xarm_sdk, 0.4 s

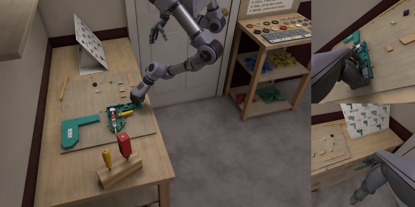R 222 -64 1049, -37 43 -82, 92 6 -39, 96, tips 15 -12 123, 26 105 124, 5 106 125, -16 106 122, -40 102 103. L 116 366 904, 4 2 -100, -54 -84 -3, 18, tips 15 -22 125, 22 -66 125, 5 -45 63, -12 -42 56, -28 -39 52. Base. Camera -515 1199 1846, 39 -62 -68, -87 -50 -4
right.set_servo_cartesian([222.0, -64.3, 1049.1, -154.8, -25.0, 82.4])
right.set_gripper_position(850)
right.move_thumb(15.0, -12.0, 123.1)
right.move_index(25.9, 105.4, 124.4)
right.move_middle(5.0, 106.3, 125.3)
right.move_ring(-16.1, 106.2, 121.7)
right.move_little(-39.7, 102.0, 103.2)
left.set_servo_cartesian([115.7, 366.1, 904.0, -178.0, -1.4, -32.6])
left.set_gripper_position(159)
left.move_thumb(14.6, -22.3, 124.7)
left.move_index(22.2, -65.8, 125.1)
left.move_middle(5.0, -44.6, 63.2)
left.move_ring(-11.7, -41.7, 56.2)
left.move_little(-27.5, -39.2, 51.8)
base.move(0.0, 0.0, 0.0)

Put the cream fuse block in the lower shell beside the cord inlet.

left.set_servo_cartesian([115.6, 366.1, 904.0, -178.0, -1.4, -32.6])
left.set_gripper_position(202)
left.move_thumb(15.0, -20.6, 124.1)
left.move_index(23.1, -72.6, 125.3)
left.move_middle(5.0, -44.1, 71.1)
left.move_ring(-11.6, -40.1, 63.5)
left.move_little(-27.4, -37.6, 58.1)
